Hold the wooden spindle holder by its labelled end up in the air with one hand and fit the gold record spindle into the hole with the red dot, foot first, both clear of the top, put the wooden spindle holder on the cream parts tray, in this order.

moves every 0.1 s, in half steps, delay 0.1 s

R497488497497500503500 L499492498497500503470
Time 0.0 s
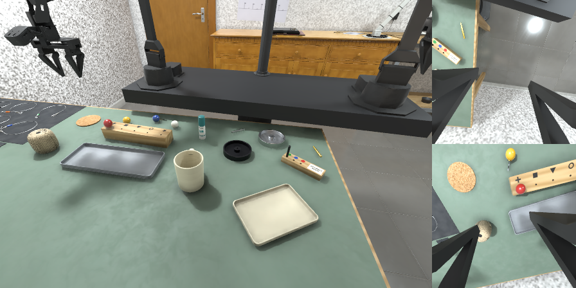C536 R380551409502600502597499476066 L630536365501600501597500476066

L493504501498498501500
L484522509500496500500
L466548519503492500500
L449572529501488502500
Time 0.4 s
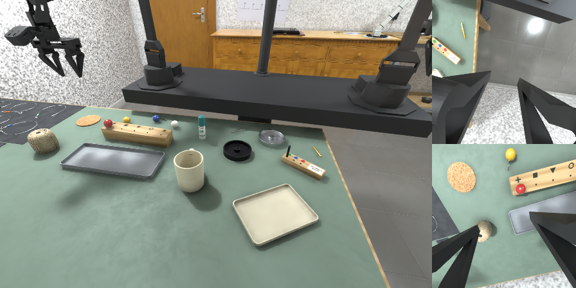C536 R380551409502600502597499476066 L628539366501600502598500478036

L433590535500486503500
L422600539498484501500
L418606540498484501500
L417608541498482501500
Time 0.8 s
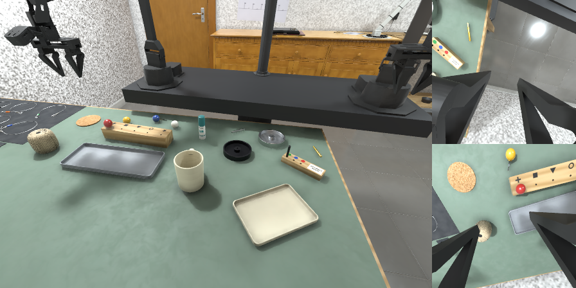C536 R380551409502600502597499476066 L617554372501600502599500488036

L419608542498482504500
L419610542498482504500
L419610542497482503500
L418610543498482501500
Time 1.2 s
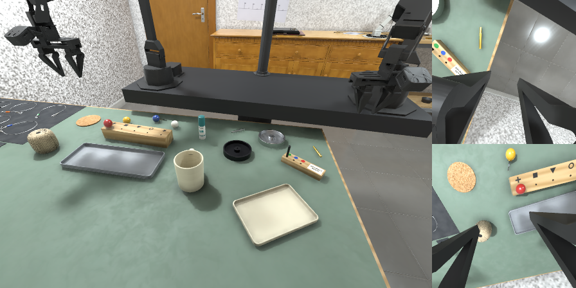C536 R380551409502600502597499476066 L605572379499600502600501500036

L418606540497484503500
L420602533495486504500
L436598527495488504500
L458598521498492501500
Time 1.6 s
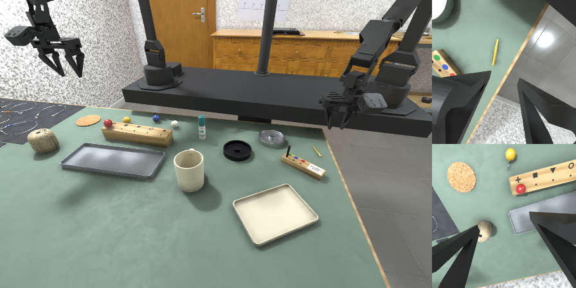C536 R380551409502600502597499476066 L593589385499600501600501509036

L477582513498496501500
L488564505
L493540501498498501500
hold
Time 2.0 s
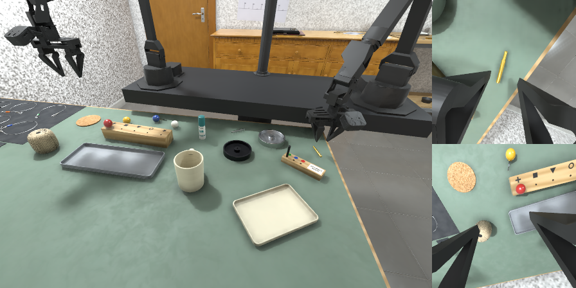C536 R380551409502600502597499476066 L590601387499600500599501511036

hold
hold
L496500498498500501486
L495504494
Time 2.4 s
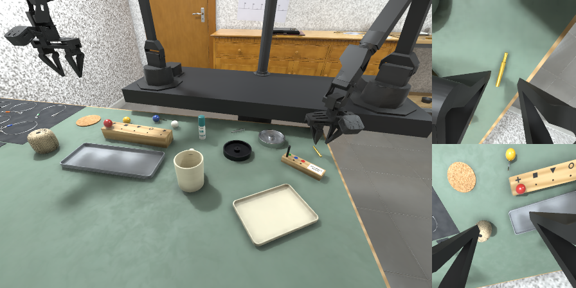C536 R380551409502600502597499476066 L591602387499600500599501512034

L492510488498502504500
L487522482495502507500
L483530475495502510500
L483534478
